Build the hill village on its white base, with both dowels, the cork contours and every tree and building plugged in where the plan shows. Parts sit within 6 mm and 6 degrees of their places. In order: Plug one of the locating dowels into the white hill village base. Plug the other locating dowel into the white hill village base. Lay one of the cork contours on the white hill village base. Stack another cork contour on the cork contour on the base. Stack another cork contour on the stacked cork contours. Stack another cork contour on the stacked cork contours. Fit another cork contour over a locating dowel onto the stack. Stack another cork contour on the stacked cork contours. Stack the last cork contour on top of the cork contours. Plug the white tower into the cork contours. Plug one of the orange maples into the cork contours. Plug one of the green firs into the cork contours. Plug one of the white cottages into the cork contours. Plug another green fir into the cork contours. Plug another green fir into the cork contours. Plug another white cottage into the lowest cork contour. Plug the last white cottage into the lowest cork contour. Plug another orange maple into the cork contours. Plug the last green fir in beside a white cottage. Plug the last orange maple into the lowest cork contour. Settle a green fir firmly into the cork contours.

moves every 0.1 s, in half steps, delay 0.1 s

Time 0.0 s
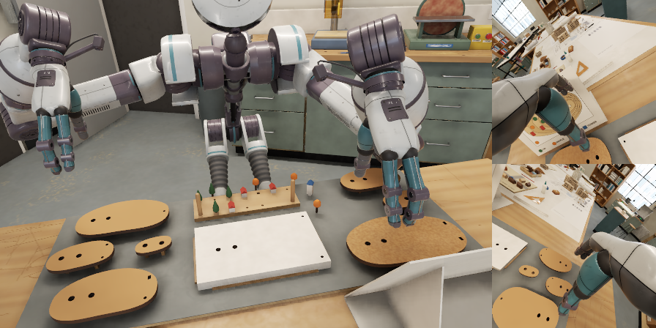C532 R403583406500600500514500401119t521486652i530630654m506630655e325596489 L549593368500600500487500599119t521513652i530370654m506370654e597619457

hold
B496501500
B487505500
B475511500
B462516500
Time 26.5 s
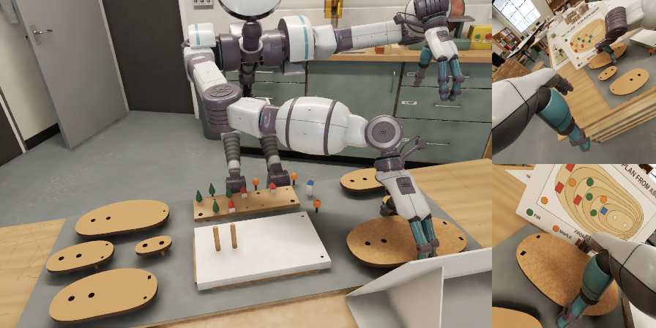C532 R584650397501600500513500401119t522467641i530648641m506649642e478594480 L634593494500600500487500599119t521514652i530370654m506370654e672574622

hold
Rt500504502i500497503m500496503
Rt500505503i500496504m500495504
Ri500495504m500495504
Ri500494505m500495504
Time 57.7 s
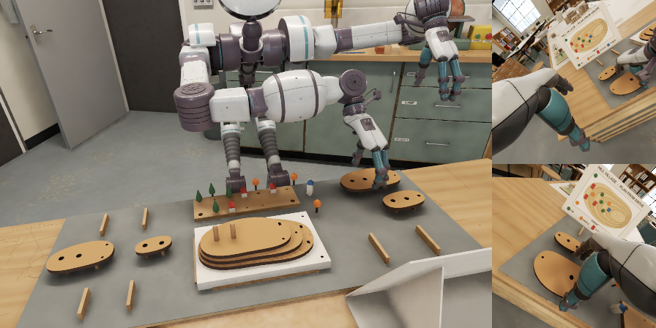C532 R583641459501600499524499403112t521492653i530624655m506624654e459591476 L635593494500600500487500599119t521514652i530370654m506370654e672574622

hold
hold
hold
R500516500502498501500
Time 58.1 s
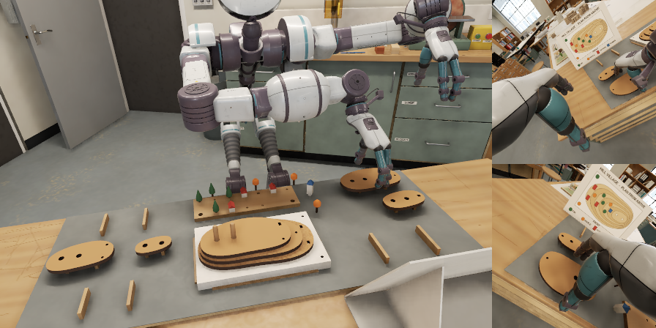C532 R585641460501600499524499403112t521492653i530624655m506624654e461591477 L634593494500600500487500599119t521514652i530370654m506370654e672574622

R501528498
R501532498
R501524498
R500514500
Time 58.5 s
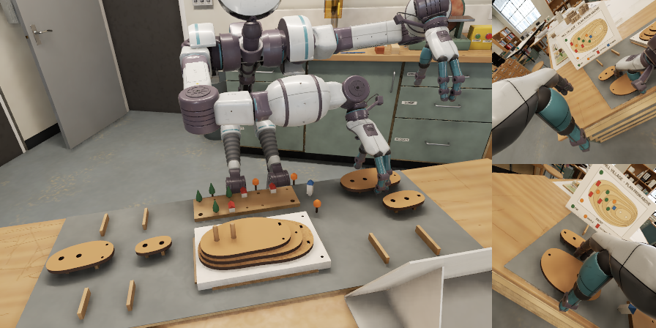C532 R585646460500600500525500403112t521492653i530624655m506624654e461593477 L634593494500600500487500599119t521514652i530370654m506370654e672574622

hold
R500500500
hold
Rt500502500i500499500m500498500
Rt500505500i500495500m500494500
Rt500505500
Rt500505500i500496500m500494500
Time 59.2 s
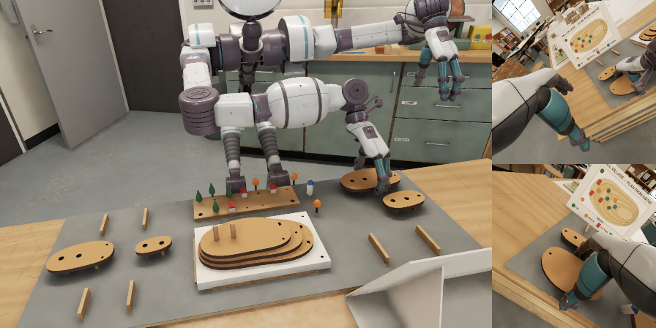C532 R585647460500600500525500403108t521494653i530622655m506622654e461594477 L634593494500600500487500599119t521514652i530370654m506370654e672574622

Rt500505500i500496500m500494500
Rt500505500i500496500m500495500
Rt500505500i500496500m500495500
Rt500501500i500501500m500499500
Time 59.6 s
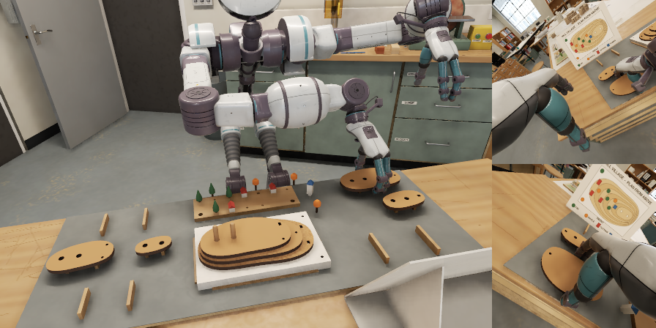C532 R585647460500600500525500403095t522500653i530616655m506615654e461594477 L634593494500600500487500599119t521514652i530370654m506370654e672574622

Rt500506500i500498500m500498500
Rt500512501i500494501m500497500
Rt500516501i500491501m500495500
Rm500494500
Rt500515501i500490501m500493500
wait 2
R498482499
R492464494
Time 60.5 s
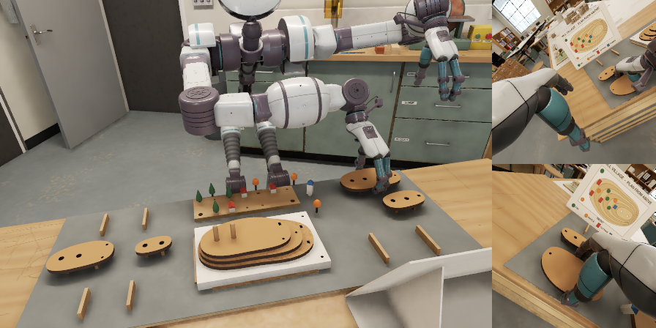C532 R585647460500600500525500403093t522502653i530615655m506614654e461594477 L634593494500600500487500599119t521514652i530370654m506370654e672574622

R472450481
R449450468
R429452454e432482493
R421458446
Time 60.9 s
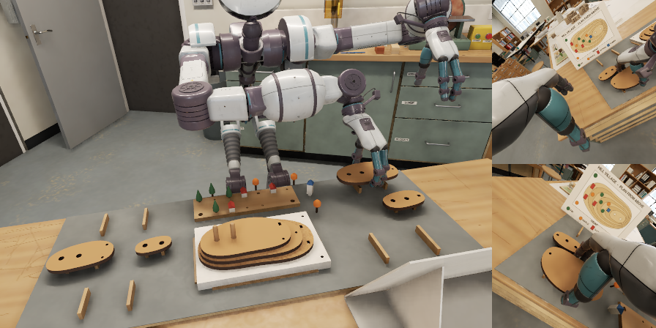C532 R580639456500600500525500403093t522502653i530615655m506614654e456589476 L635593494500600500487500599119t521514652i530370654m506370654e672573622

R417464444
R416466443500502500500
R413472443
R411474442
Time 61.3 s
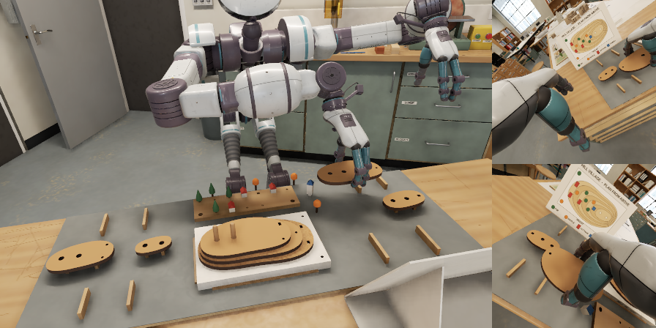C532 R562631445501600500524500403092t522502653i530615655m506614654e439586476 L634593494500600500487500599119t521514652i530370654m506370654e672574622

R411474442
R412476440502502501500
R412480440
R412482440
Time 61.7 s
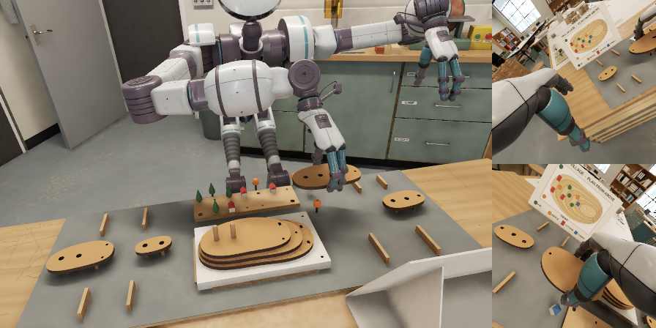C532 R543626433500600500524500403092t521502653i530615655m506614654e422583478 L634593494500600500487500599119t521514652i530370654m506370654e672574622

R411484442
R411484442
R410488441
R410490441500502500500
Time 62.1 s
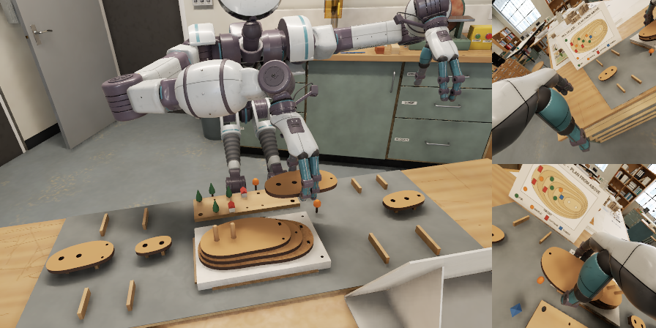C532 R524622421500600500523500403092t521502653i530615655m506614654e408582482 L634593494500600500487500599119t521514652i530370654m506370654e672574622

R410492441
R411494439
R411502442
R416508445497502501500
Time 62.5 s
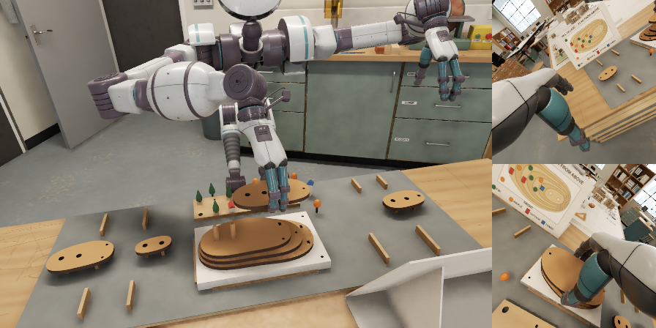C532 R505620409500600501523501403092t521502653i530615655m506614654e396582487 L634593494500600500487500599119t521514652i530370654m506370654e672574622

R429516454
R445522463
R467528477
R487528491
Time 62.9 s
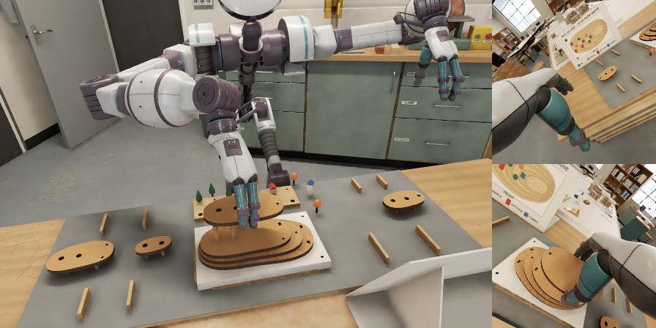C532 R490623399500600500522500402092t521502653i530615655m506614654e389584491 L634593494500600500487500599119t521514652i530370654m506370654e672574622

R498518499
R500506500
R500500500
hold
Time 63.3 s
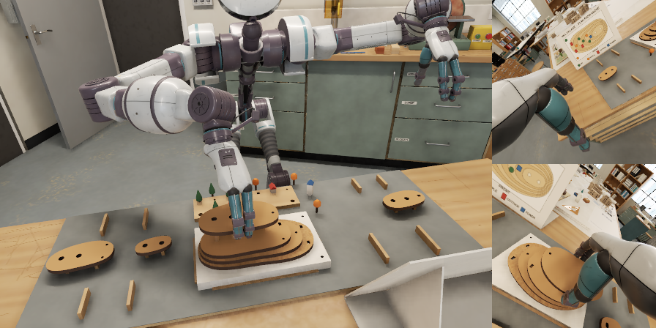C532 R488627398500600499522500402092t521502653i530615655m506614654e388586491 L634593494500600500487500599119t521514652i530370654m506370654e672574622

hold
R500506500501498498500
R500514500502496497500
R498518499
R498516499
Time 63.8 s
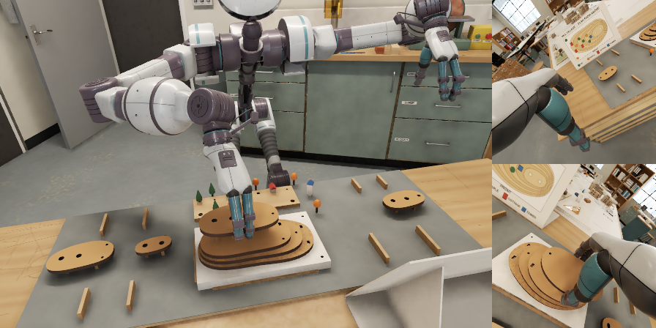C532 R488629398501600500523500403092t521502653i530615655m506614654e388587492 L634593494500600500487500599119t521514652i530370654m506370654e672574622

hold
hold
hold
hold
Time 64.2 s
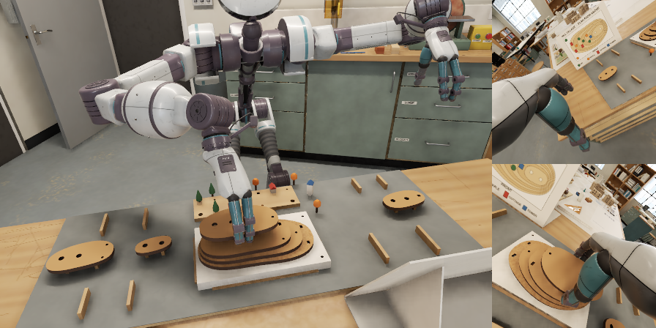C532 R488631398501600500524500403092t521502653i530615655m506614654e387588492 L634593494500600500487500599119t521514652i530370654m506370654e672574622

R501516498500498500500
R501532498
R501538498500496500500
R501528498
R498514499
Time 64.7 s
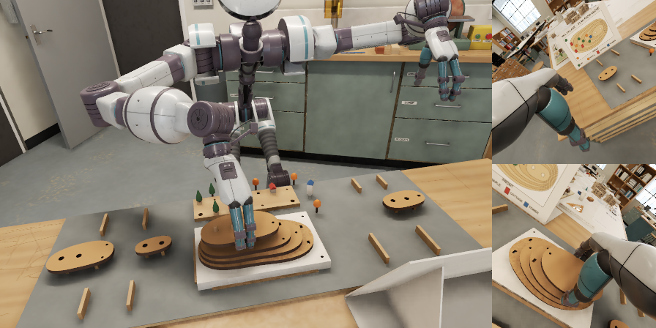C532 R488636398501600501525500403092t521502653i530615655m506614654e387590492 L634593494500600500487500599119t521514652i530370654m506370654e672574622

R500504500
R500502500
hold
hold
hold
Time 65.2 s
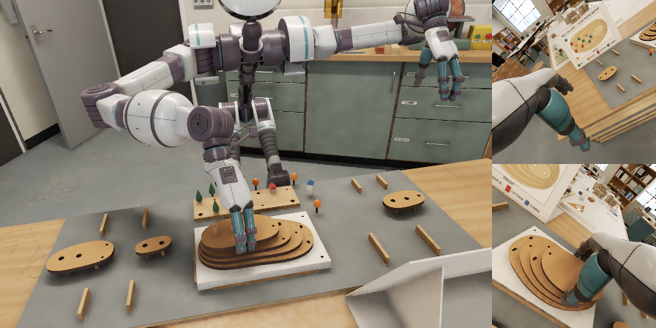C532 R488638398501600500526500403092t521502653i530615655m506614654e387591492 L634593494500600500487500599119t521514652i530370654m506370654e672574622

Rt500508500i500496500m500497500
Rt500499500i500499500m500499500
Ri500501500m500501500
hold
Rt500501500i500501500m500502500
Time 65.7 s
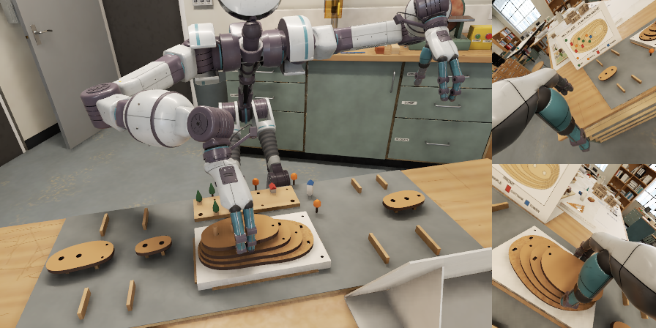C532 R488638398501600500526500403096t521499653i530616655m506615654e387591492 L634593494500600500487500599119t521514652i530370654m506370654e672574622

Rt500499500i500501500m500502500
Rt500496500i500505500m500505500
hold
hold
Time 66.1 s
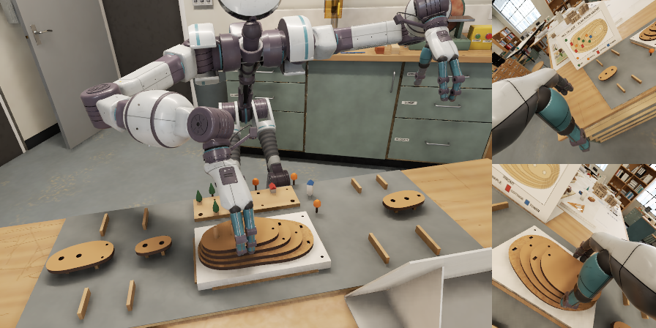C532 R488638398501600500526500403102t521497653i530620655m506619654e387591492 L634593494500600500487500599119t521514652i530370654m506370654e672574622

Rm500502500
Ri500499500
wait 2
R500480500t500504500i500498499m500496500
R493460500t500505500i500496499m500495500
R462454499t500502500i500499500m500499500
